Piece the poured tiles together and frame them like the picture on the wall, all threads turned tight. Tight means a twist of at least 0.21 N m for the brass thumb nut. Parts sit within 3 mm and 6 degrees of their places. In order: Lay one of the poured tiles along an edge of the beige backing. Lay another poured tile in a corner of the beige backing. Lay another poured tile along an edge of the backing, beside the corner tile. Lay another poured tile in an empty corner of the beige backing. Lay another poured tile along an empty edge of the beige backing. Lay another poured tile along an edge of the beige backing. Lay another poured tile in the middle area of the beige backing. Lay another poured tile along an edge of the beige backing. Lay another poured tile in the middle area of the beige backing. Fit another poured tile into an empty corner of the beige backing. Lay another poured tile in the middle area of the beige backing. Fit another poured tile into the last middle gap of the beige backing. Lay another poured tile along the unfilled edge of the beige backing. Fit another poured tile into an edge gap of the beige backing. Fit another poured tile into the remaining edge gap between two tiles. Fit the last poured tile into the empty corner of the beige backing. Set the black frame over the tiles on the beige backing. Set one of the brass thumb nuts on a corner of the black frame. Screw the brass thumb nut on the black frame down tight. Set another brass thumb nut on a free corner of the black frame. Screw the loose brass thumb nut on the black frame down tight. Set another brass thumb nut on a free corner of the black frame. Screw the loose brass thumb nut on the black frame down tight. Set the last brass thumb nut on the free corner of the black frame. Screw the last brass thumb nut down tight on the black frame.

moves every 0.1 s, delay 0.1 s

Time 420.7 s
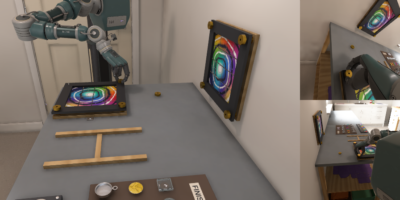C527 R468600502500600500588500452018t513533623i525565624m506567625r489543556l478541551e363545518

R500499501500505501500
R500499501500505500500
hold
hold
hold
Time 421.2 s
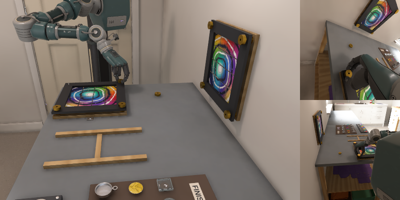C527 R468600502500600501584501446019t514532623i525565624m507567625r489543556l478541551e364546518

Rt506514496i498493499m499491497
Rt499500500i500499500m500499500
Rt500499500i500501500m500501500
Rt500499500i500502500m500501500
Rt501499500i500502500m500502500
Rt501498500i500502500m500502500
Rt501491500i499507500m500505500r500498503l500499503
Ri499508500m500503499r501497504
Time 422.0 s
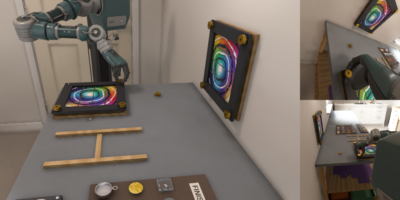C527 R467600501500600500584501445025t514529624i525569625m506570626r489543556l478541551e364546518

Ri499505500r500498506l501498506
Ri499500501l501499503
R500499502500492500500i499497500r500500503
R500499502500476501500r500500502l500500502
R500500501500464501500t501500501m500500501r500500502
